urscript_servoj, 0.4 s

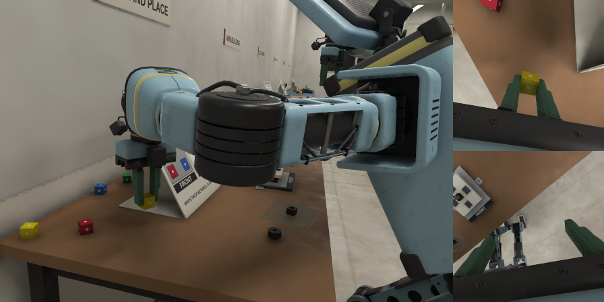R joints 154 58 -81 112 -58 115 -117, 393 -286 331, 0 0 -100, 0 -100 0, 110. L joints 115 86 -79 109 90 -93 18, 425 494 93, 1 1 -100, -8 -100 -1, 24. Torso joints 330. Base. Camera -92 866 352, 62 -75 -24, -76 -65 5
servoj([2.6881, 1.0042, -1.4092, 1.9531, -1.0133, 2.0093, -2.0386]) # right
rq_move(0) # right
servoj([2.0058, 1.5082, -1.3808, 1.9057, 1.5678, -1.6258, 0.3188]) # left
rq_move(199) # left
set_torso([0.330])
set_base([0.000, 0.000, 0.0000])

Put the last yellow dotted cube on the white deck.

servoj([1.9803, 1.5223, -1.3477, 2.1727, 1.5894, -1.6266, 0.6880]) # left
rq_move(255) # left
set_base([0.000, 0.000, 0.0001])
